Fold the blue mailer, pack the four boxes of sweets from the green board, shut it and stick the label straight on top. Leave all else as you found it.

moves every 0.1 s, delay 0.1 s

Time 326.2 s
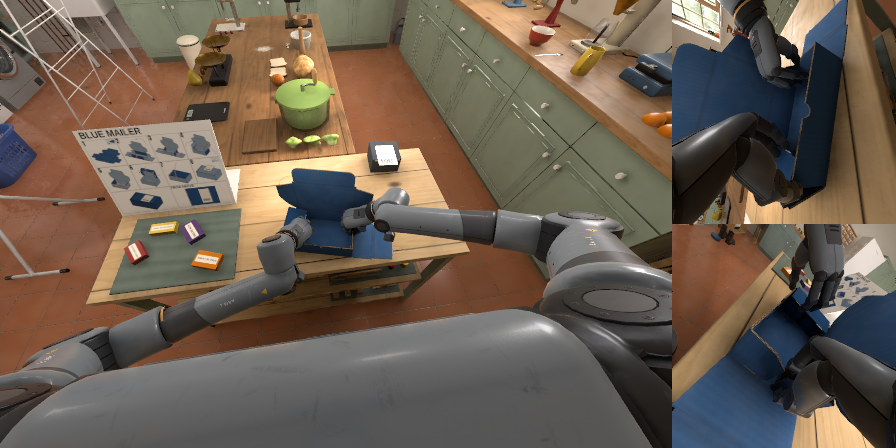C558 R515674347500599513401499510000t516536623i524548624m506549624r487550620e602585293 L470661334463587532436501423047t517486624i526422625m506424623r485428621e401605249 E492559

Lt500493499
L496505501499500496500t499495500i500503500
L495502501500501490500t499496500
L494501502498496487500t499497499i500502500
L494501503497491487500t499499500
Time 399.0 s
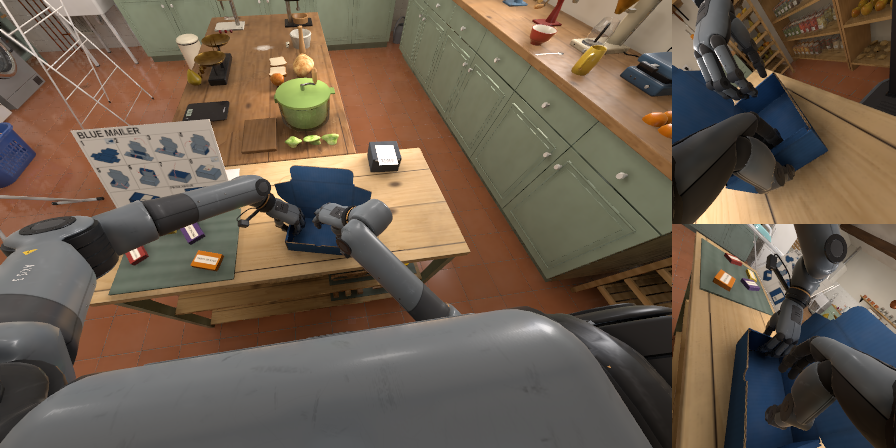C558 R494651335494598517424485564052t517513624i527581625m506581624r484581621e568622241 L464670345496600500400496506005t517463622i525442624m506440624r486439621e402577284 E492559

R483503485507517504500e484498469
R483503485507516504500e484497471
R484503485507516503500e481496472 Lt501495499m500503499
R484502486506517503500e480495475
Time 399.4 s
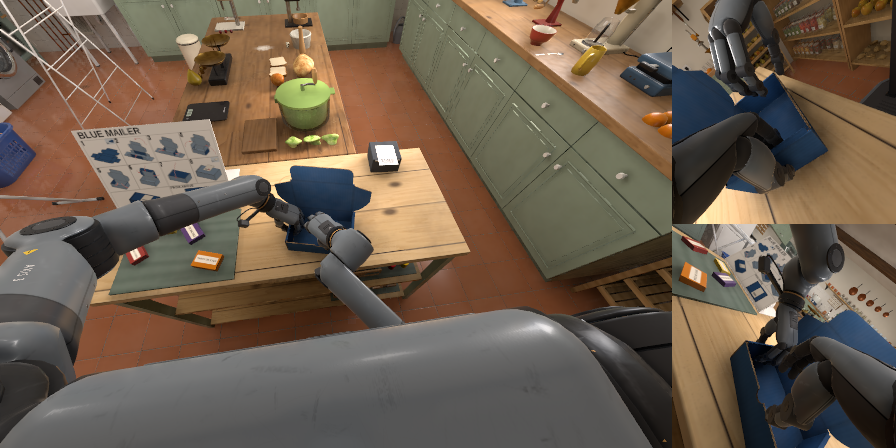C558 R487652329494596527444474579052t517513624i527581625m506581624r484581621e560621228 L464671345496600500400496506005t517463622i525442624m506440624r486439621e402578284 E492559

R483502487506517503500e481495480
R483501488507516503500e483496486
R482501490507516503500e486498494
R480500493507517503500e487501505
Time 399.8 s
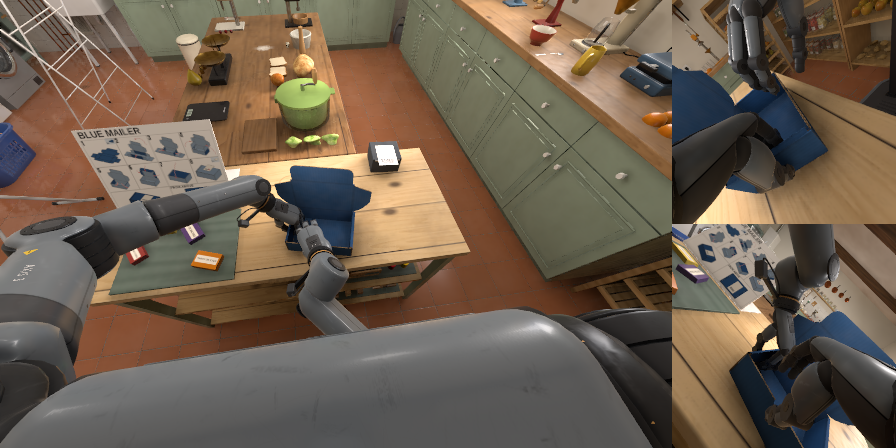C558 R480652323499592538470463588052t517513624i527581625m506581624r484581621e552619222 L464670345496600500400496506006t517463623i525442624m506440624r486439621e402578284 E492559

R479499496507517504500e487503514
R479501499506515504500e486504520
R478504503505513503500e484504525
R481510506503509502500e487504528
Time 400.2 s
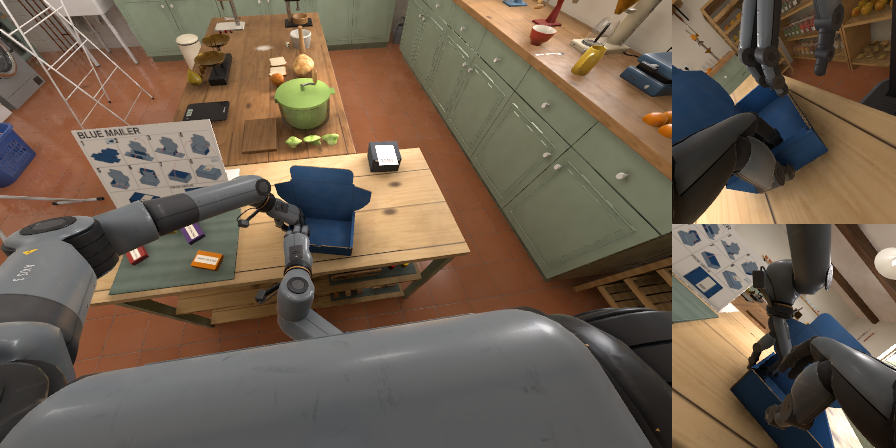C558 R470652323504589546493454589051t517513624i527581625m506581624r484581621e546620230 L464670345496600500400496506005t517463623i525442624m506440624r486439621e402577284 E492559

R484516508e493503529
R491515507500501500500e497502521
R497507504
hold
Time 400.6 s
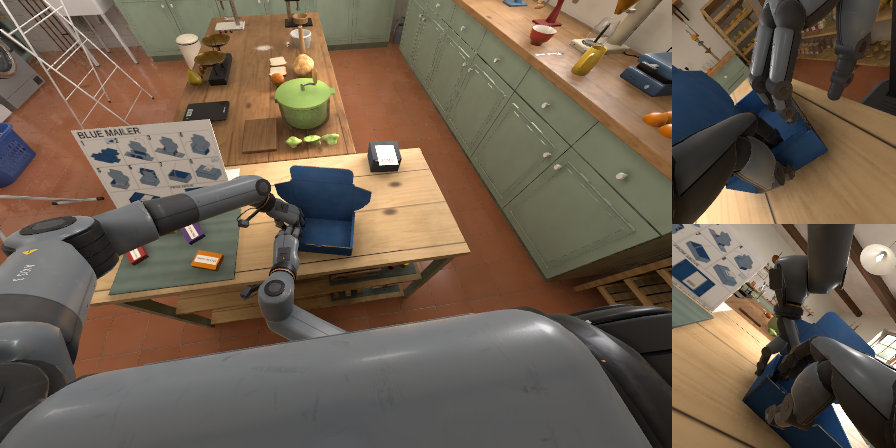C559 R466657325505588547497453588051t517513624i527581625m506581624r484581621e544621238 L464670345496600500400496506005t517463623i524442624m506440624r486439621e402577284 E492559

hold
hold
Lr500499500
R499500499
Lr500501500
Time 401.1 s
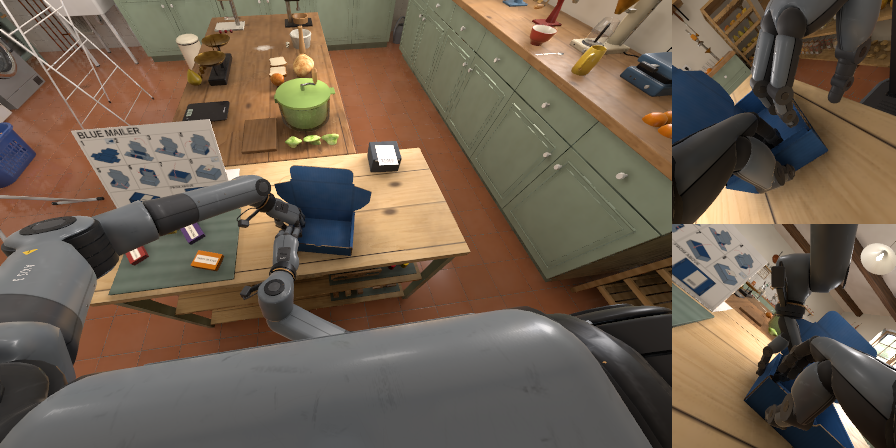C558 R466657325505588547496453588051t517513624i527581625m506581624r484581621e544621238 L464670345496600500400496506005t517463623i524442624m506440624r486438621e402578284 E492559

hold
hold
R499504503
R498507506e500501512
R498507505e502501514
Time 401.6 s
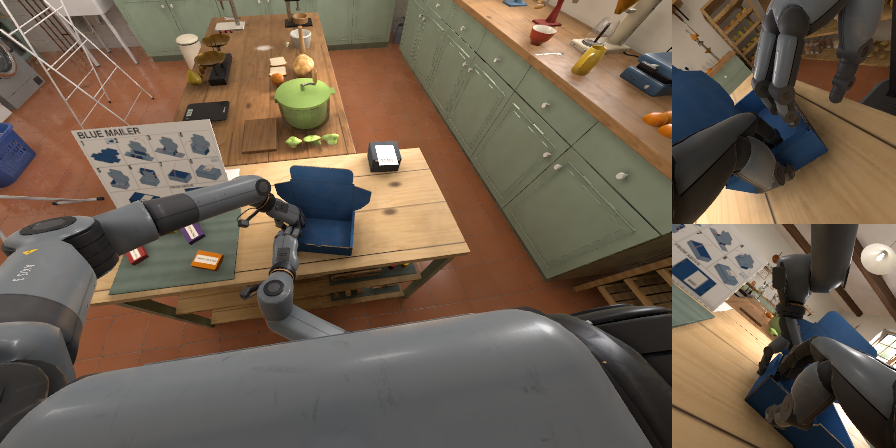C558 R465659326505588547497453588051t517513624i527581625m506581624r484581621e544621240 L464670345496600500400496506005t517463623i524442624m506440624r486439621e402578284 E492559

R499506502e503501511
R500506500e503501508
R501505500e503501508
R501506500e503501508
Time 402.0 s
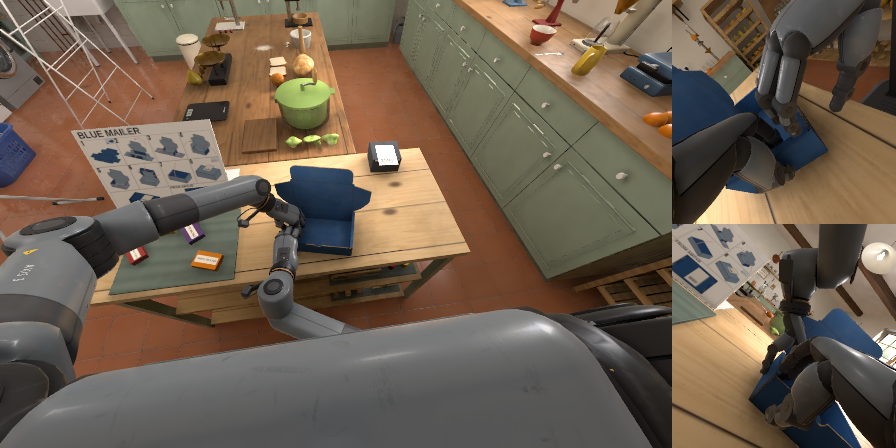C558 R465661326505588547496453588052t517513624i527581625m506581624r484581621e545622244 L464671345496600500400496506005t517463623i524442624m506440624r486439621e402578284 E492559

R501508501i500499500e502501508
Re501500506
hold
R501506503498501499500i500496500
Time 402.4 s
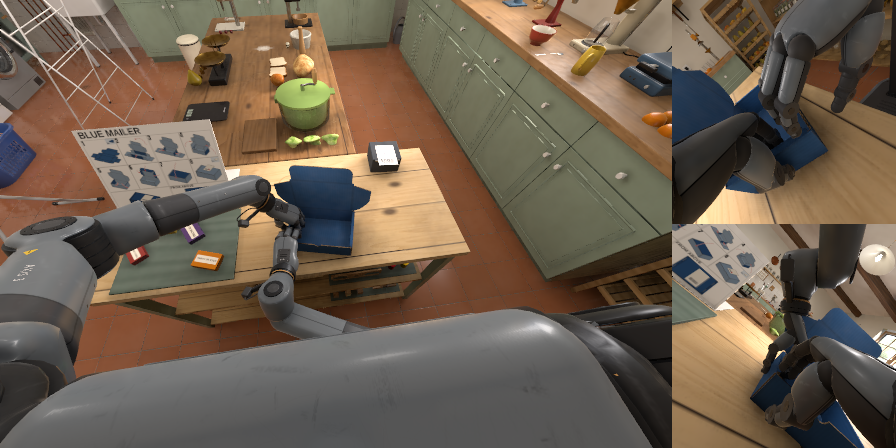C558 R464661326504587549497452587053t517513624i527583624m506581624r484581621e546622247 L463671346496600501400496506006t517463623i524442624m506440624r486439621e402578284 E492559

hold
Ri500496500
R501505502i500496500
R502500502i500495500e503501505
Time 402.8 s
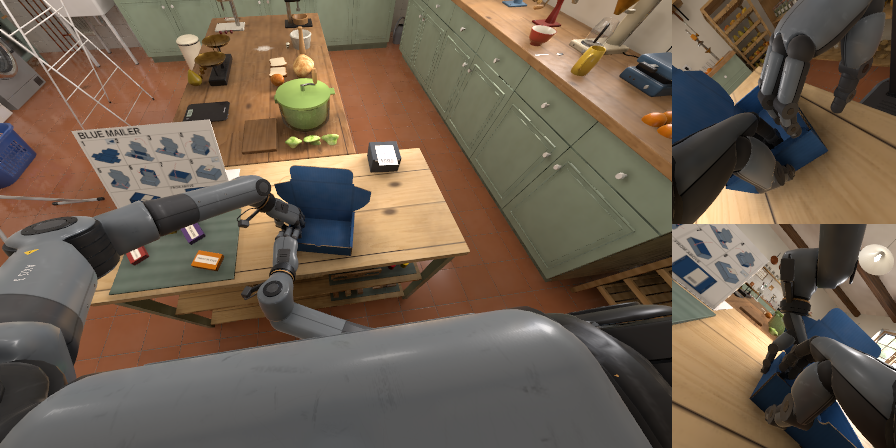C558 R464661326505587549497452587053t517513624i527583624m506581624r484581621e546622247 L464671346496600501400496506006t517463623i524442624m506440624r486439621e402578285 E492559

R502495502e506501509
R501495501i500495501e504500507
Ri500499500
Ri500502500
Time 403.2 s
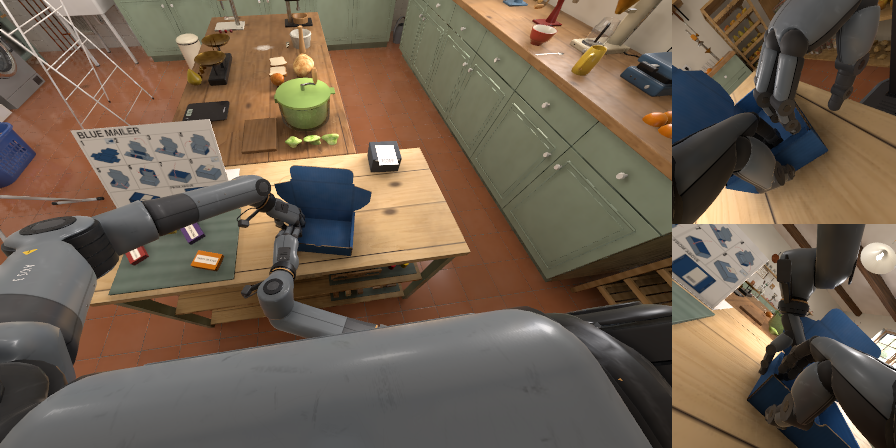C558 R465660326505588547497453588050t517513624i526578625m506581624r484581621e548622249 L464671345496600500400496506006t517463623i524442624m506441624r486439621e402578284 E492559

Ri500503500
Lt500495498i500503499
Lt500498500i500501500m500501500
Lt500501500i500499500m500499500r500499500
L499502501
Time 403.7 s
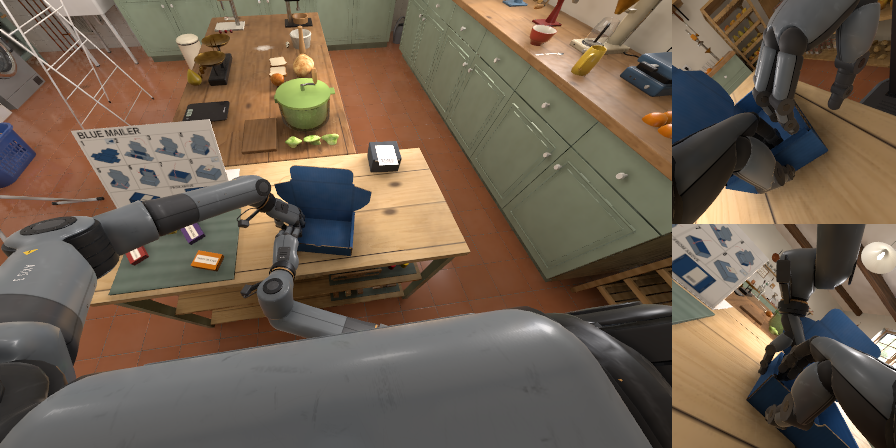C558 R465660326505588547497453588052t517513624i527581625m506581624r484581621e548622249 L463671345496600500400496506008t517464623i525441625m506440624r486438621e402578284 E492559

hold
hold
L501500500
L501500501500501500500
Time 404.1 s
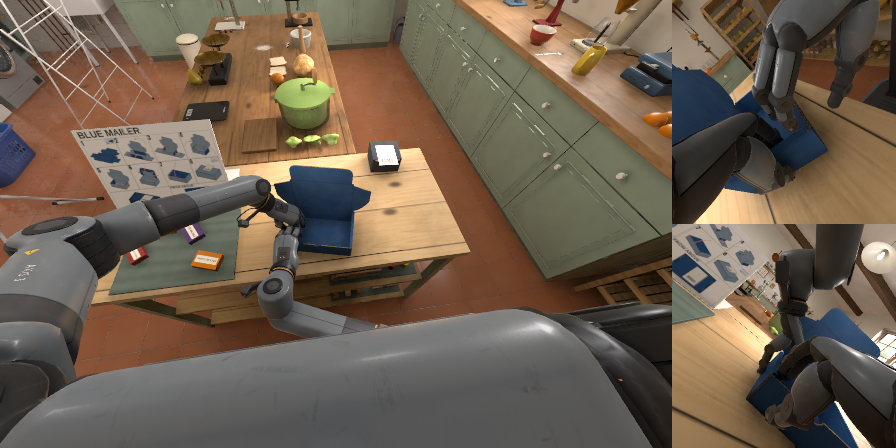C559 R465660326505588547497453588052t517513624i527581625m506581624r484581621e548622249 L464671345496600500400496506009t517465623i525440624m506439624r486438621e403578284 E492559

Li500501500
Lt500498500m500501500
Lr500502500
L500500500
Lr500501500
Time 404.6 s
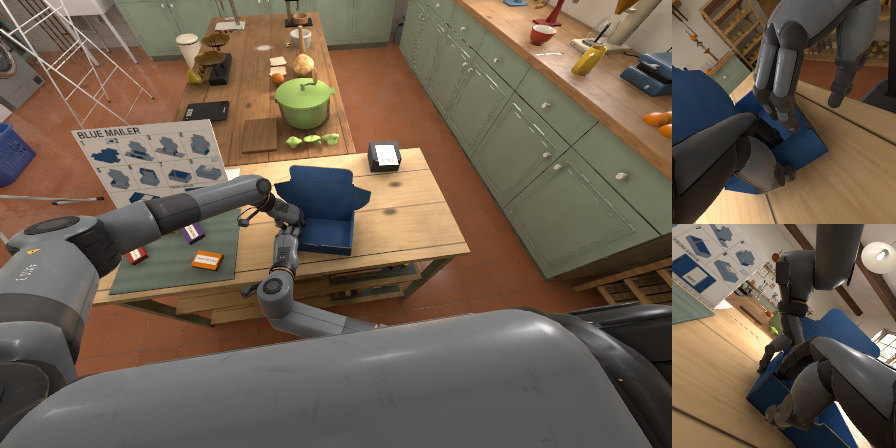C559 R465660326505588547497453588052t517513624i527581625m506581624r484581621e548622249 L464671346496600500400496507008t517465623i525441625m506439624r486439621e403578284 E492559

Lt501497499i500502499
hold
L500500499m500501499
L500499499r500501500
L500499499
hold
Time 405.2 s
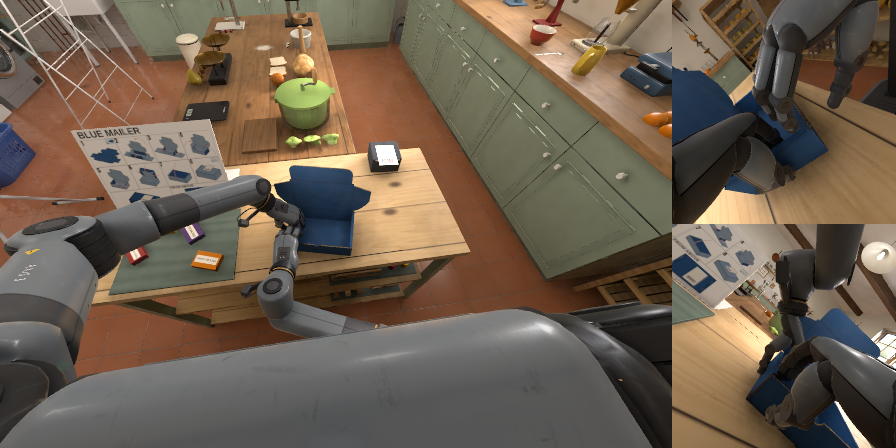C559 R465660326505588547497453588052t517513624i527581625m506581624r484581621e548622249 L464671345496600500400496507008t517465623i525441624m506440624r486439621e403578284 E492559

Lt500497499r500501499
hold
Lt500500499i500498500m500497500r500498499
Lr500497500
Li500498500m500497500
Lt500500499m500499500
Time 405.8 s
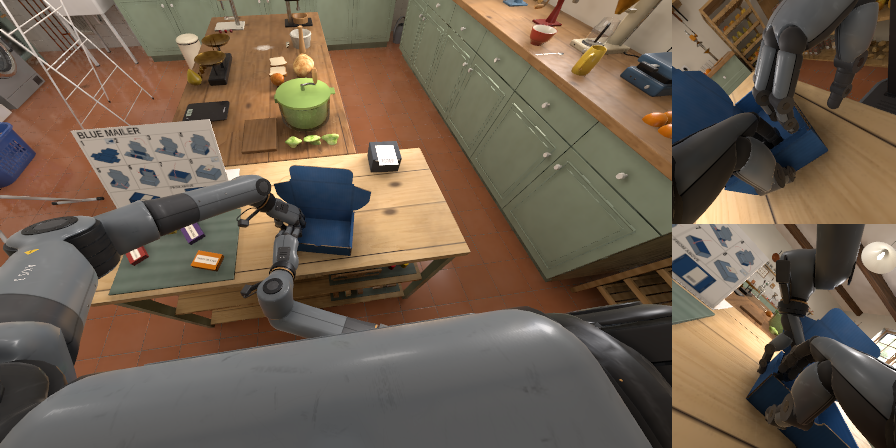C559 R465660326505588547497453588052t517513624i527581625m506581624r484581621e548622249 L464671345496600500400496507012t517466623i525439624m506437624r486437620e403578284 E492559

hold
hold
L501500500t500503501i500499500m500500501
Lt500501501i500501500m500499501r500505500
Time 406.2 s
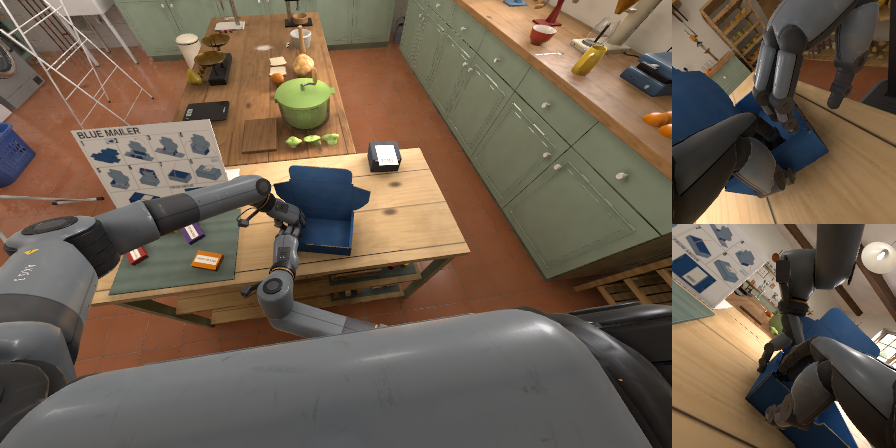C559 R465660326505588547497453588052t517513624i527581625m506581624r484581621e548622249 L464671345496600500400496507015t517468622i525437624m506436624r486436621e403578284 E492559

Lt501496500i500503499m500501500
Lt501493498i500505499r500501500
Lr500502499
Lt500495499m500501500
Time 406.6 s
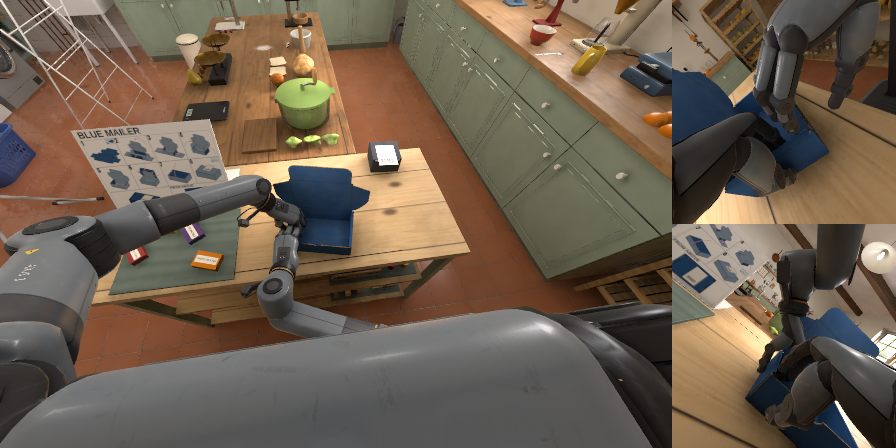C559 R465660326505588547497453588052t517513624i527581625m506581624r484581621e548622249 L464671345496600500400496507011t517466622i525440624m506437624r486439621e403578284 E492559

Lt500498500r500501500
hold
R500501500 Lt500499500i500501500
R500503500 Lt500500501
R500505500 Lt500501500
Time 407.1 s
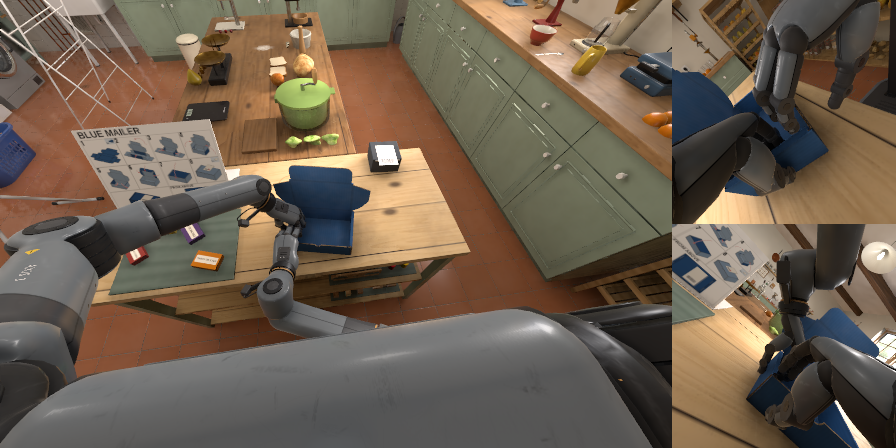C559 R465660326505588547497453588052t517513624i527581625m506581624r484581621e548622249 L464671345496600500400496507011t517467623i525440624m506438624r486439621e403578284 E492559

R500506500
R500507500 Lt500499500
R501509501 Lt500499500i500501500
R501510502
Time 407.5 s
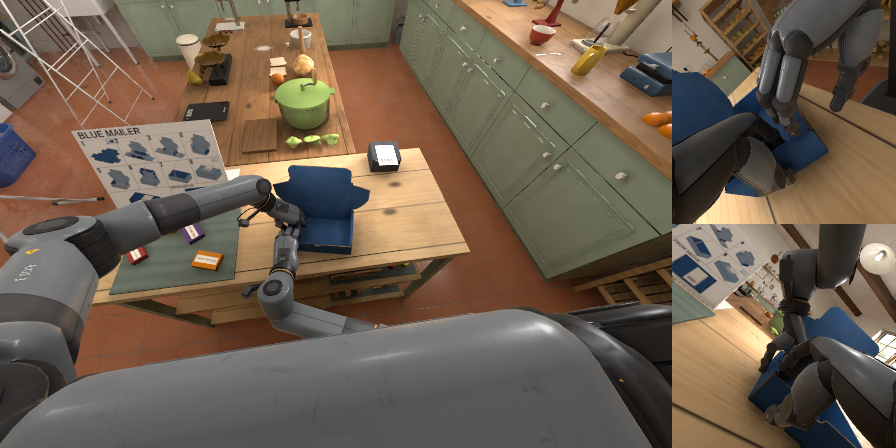C558 R465661326505587548497452588053t517513624i527584625m506581624r484581621e547622250 L464671346496600500400496507013t517468623i525440624m506438624r486439621e403578285 E492559

Ri500496500
Lt501499500
Ri499494500
Ri499493500
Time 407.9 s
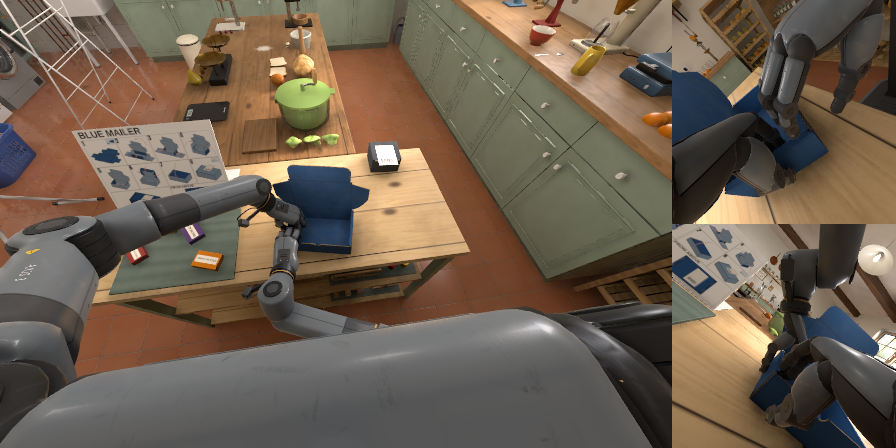C558 R464661326504587549497451587054t517513624i527585625m506581624r484581621e547622250 L464671346496600500400496507013t517468624i525440625m506438624r486439621e403578285 E492559

Ri499492500
R502507502
R503505501i499491500
Ri499491500
R502505501i499490500
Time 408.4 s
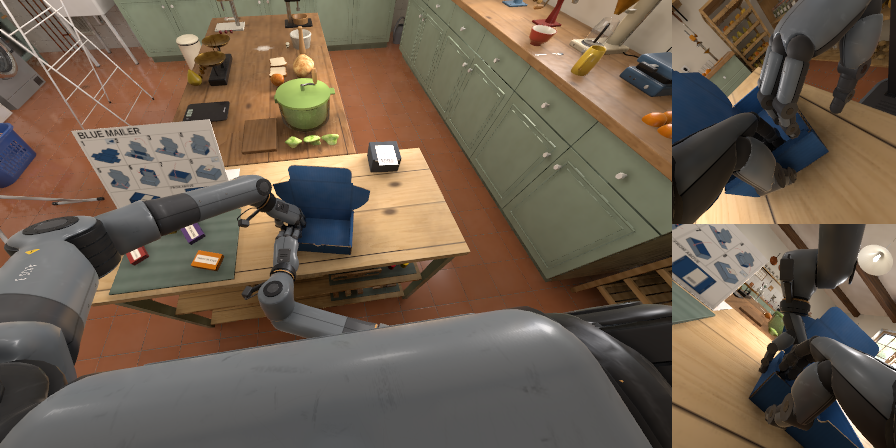C558 R465661326504587549497451587053t517513624i527584625m506581624r484581621e548622250 L464671345496600500400496507013t517468624i525440625m506438624r486439621e403578284 E492559

L499500500
L498500500
Ri499490499
L499501501
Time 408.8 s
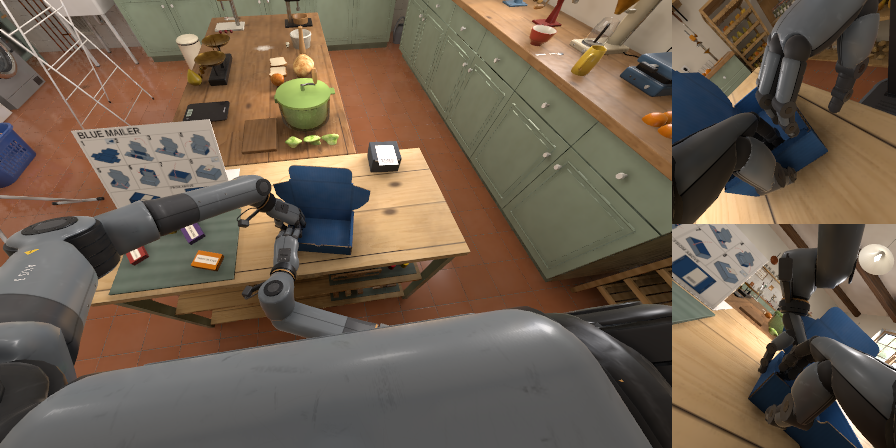C558 R465661326504587548497452587053t517513624i527583625m506581624r484581621e548622250 L463671345496600500400496507012t517467624i525440625m506438624r486439621e402578284 E492559

Ri499490499 L499501501t500502500i500497500m500499500r500497500
Ri499490499 L499500501i500496500
Li500496500r500497500
Ri499489499 L498500501r500499500
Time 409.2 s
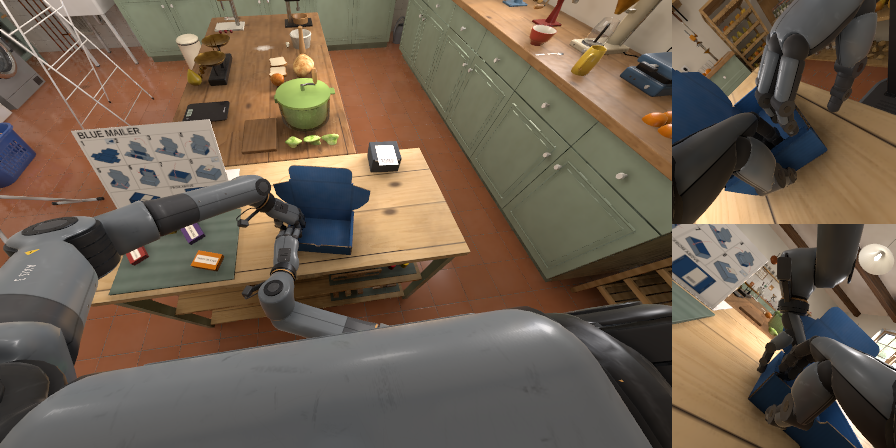C558 R465661326504587548497452587052t517513624i527582625m506581624r484581621e548622250 L463671345496600500400496507016t517469624i525437625m506436624r486436621e403578284 E492559

Li500501500m500501500
Li500501500r500501500
Ri499489499 L499501500
hold
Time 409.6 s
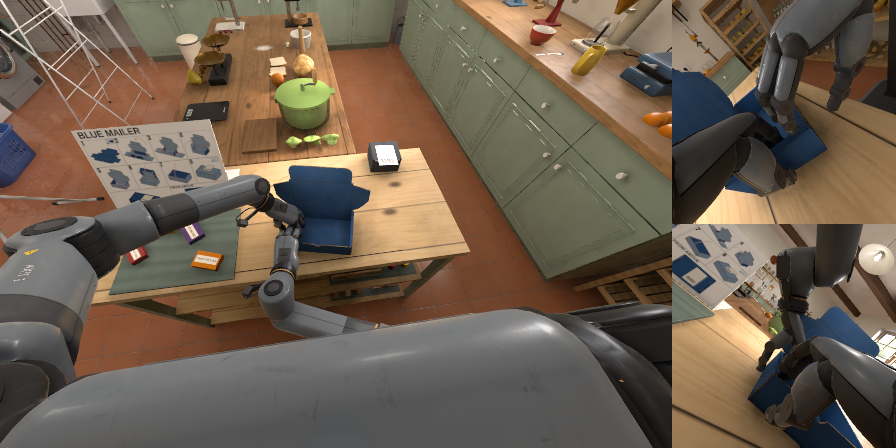C558 R465661326505587548497452588052t517513624i527582625m506581624r484581621e548622250 L463671345496600500400496507016t517469623i525436625m506436625r486436621e402578284 E492559

Ri499488499
Lm500501500
hold
R501506499 Lm500502500
R501508499i499488499
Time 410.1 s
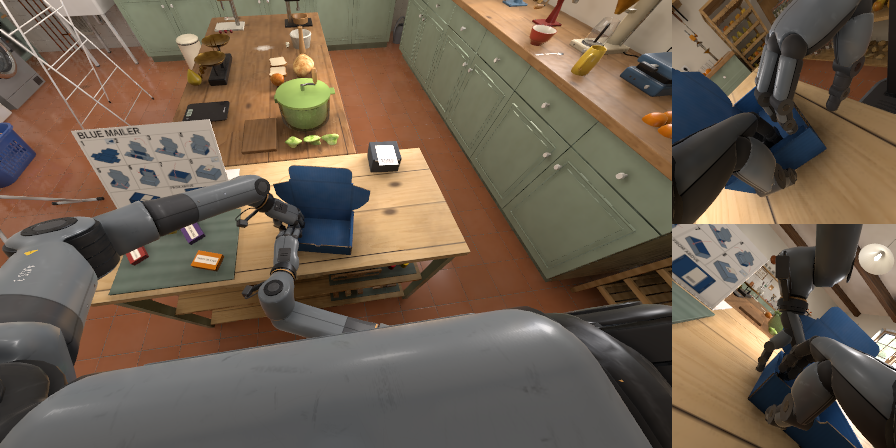C558 R465661326505587548497452587052t517513624i527582625m506581624r484581621e548622250 L463671345496600500400496507016t517469623i525436625m506437625r486436621e402578284 E492559

R501509499
R502510499i499487499
R502511499
R502512499
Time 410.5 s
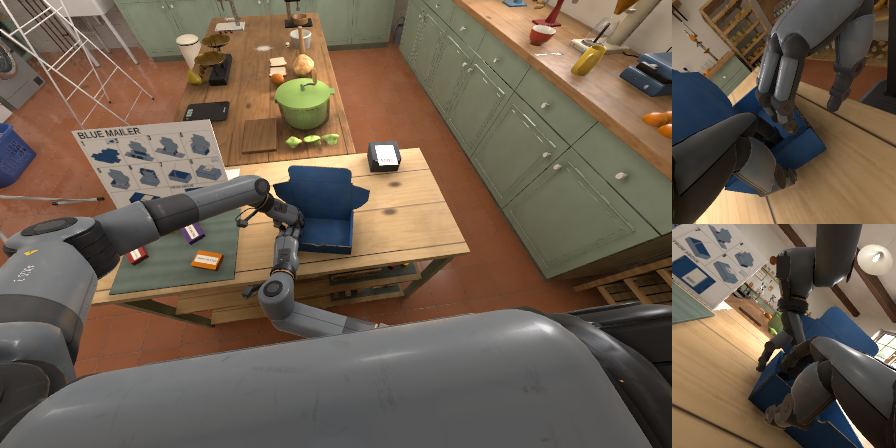C558 R465661326504587549497451587052t517513624i527582625m506581624r484581621e548622250 L463671346496600500400496507015t517469623i525436625m506438625r486436621e402578284 E492559

R502512500 Lm500500499
Ri499485499
Lm500499500
hold
Ri499484498
hold
R503512501i498483498 L500500501
hold
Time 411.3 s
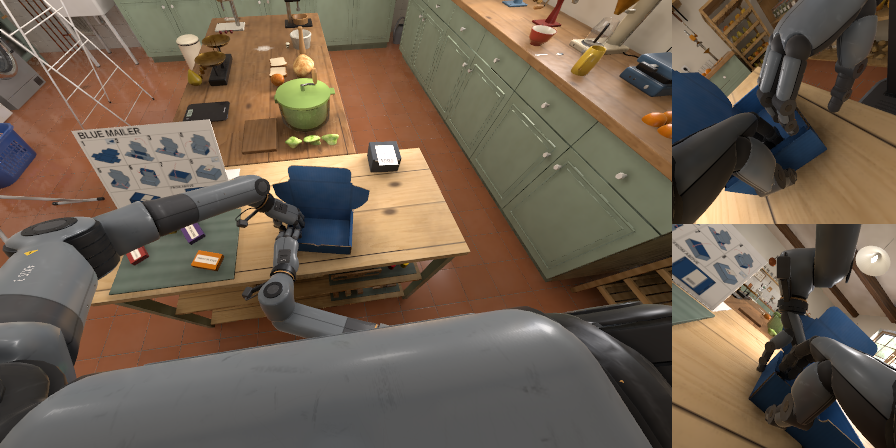C558 R465661326504587550498450587053t517513624i527583625m506581624r484581621e548622250 L463671345496600500400496507016t517469623i525436625m506437624r486436621e402578284 E492559

R504512500i498483498 L501500501
Ri498482498
L501501501
Ri498481498
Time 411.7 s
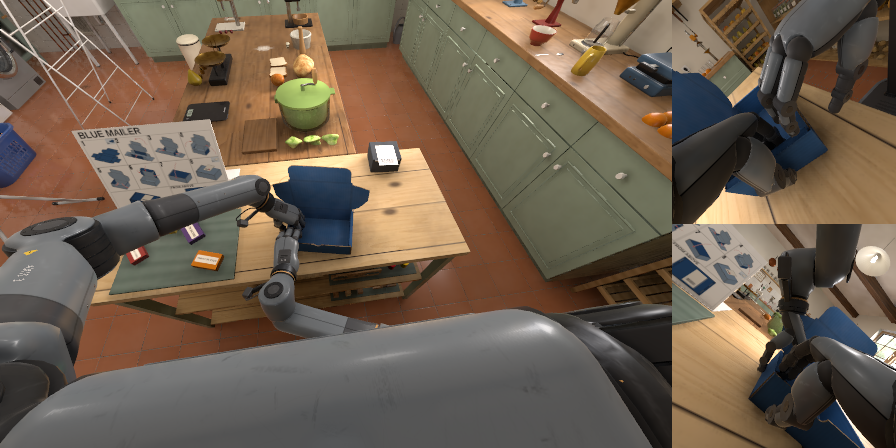C558 R465661326504587550497450587053t517513624i527583625m506581624r484581621e548622250 L463671345496600500400496507016t517469623i525436625m506437624r486436621e402578284 E492559

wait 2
Ri498480498
hold
L500501502
Ri498479497
hold
Ri498479497
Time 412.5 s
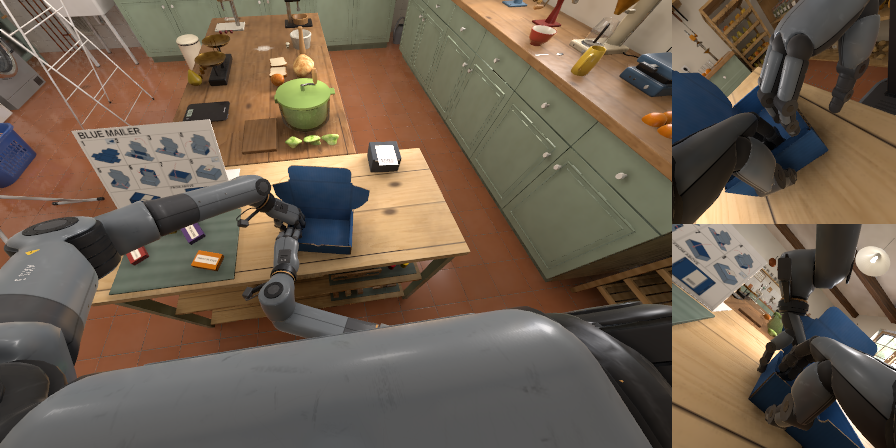C558 R465661326504586550497450587052t517513624i527582625m506581624r484581621e548622250 L463671346496600500400496507016t517469623i525436625m506437624r486436621e403578284 E492559

hold
Ri498478497 Lt500501500m500499500
L498500502500499500500t500507500i501494500m500493500r499494500
L497500503500498500500t500512500i501489500m500488500r499489500
Ri498478496 L497499503499498500500t500516500i501484500m500484500r499485500
L498498504r499488500
Ri498477496 L499491504500499500500
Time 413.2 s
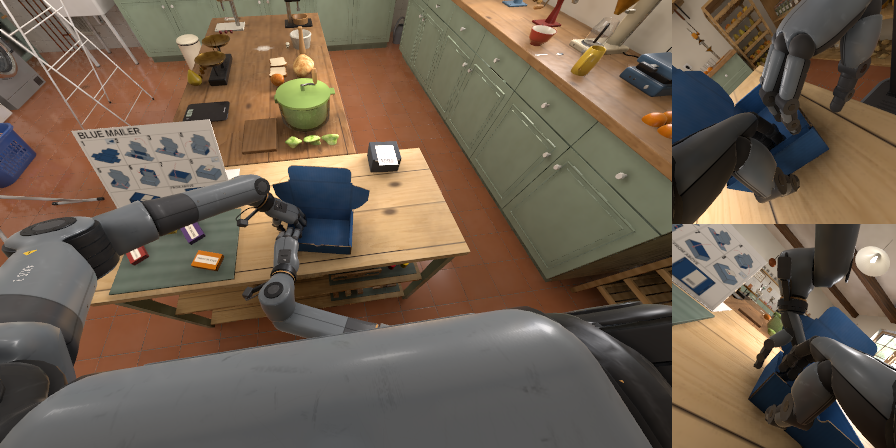C558 R465661326504586550497450587052t517513624i527582625m506581624r484581621e548622250 L462670347496600500400496504047t517485624i526421625m506421625r485421621e402578284 E492559

L500481503e492486501
L499475502500499501500
L499474501
L497476502500499503500
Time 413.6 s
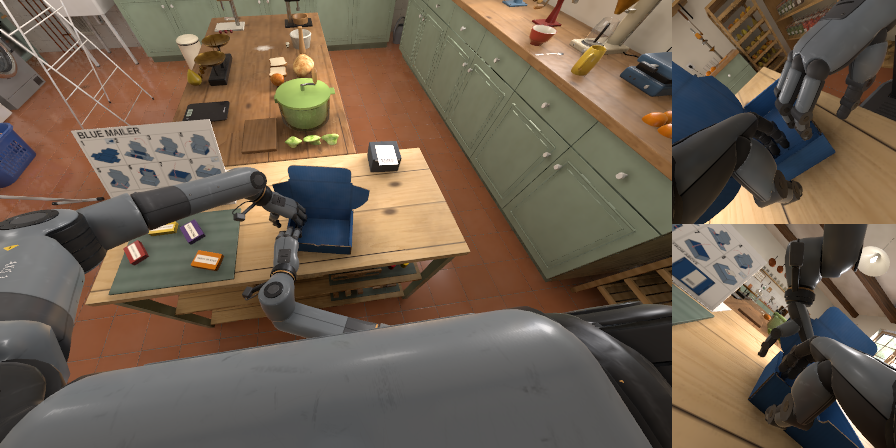C558 R465661326504586550497450587052t517513624i527581625m506581624r484581621e548622250 L462662347495600500400495503051t517487623i527419625m506419624r484419621e398571284 E492559

L492477503500499505500
L487485502499499508500
Ri498477496 L485495502499498512500
L489501502500499510500
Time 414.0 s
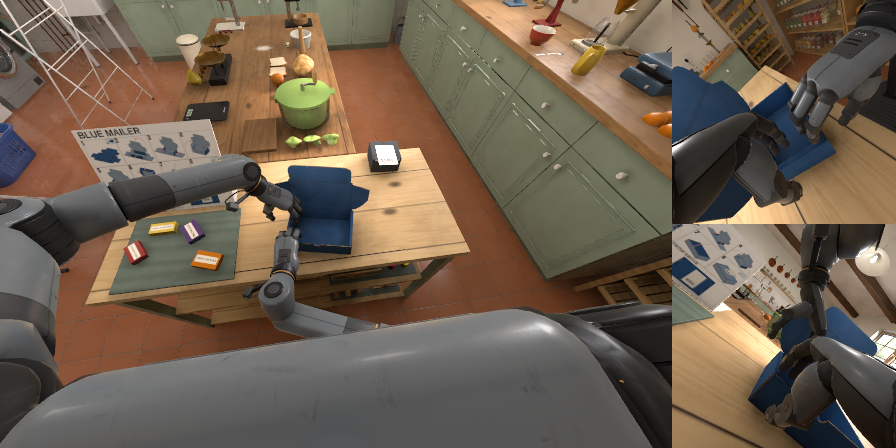C558 R465661326504586550498450587052t517513624i527581625m506581624r484581621e548622250 L457653348483599500401483501051t517487623i527419625m506419624r484419621e396565285 E492559

hold
L499501501500500501500
hold
hold
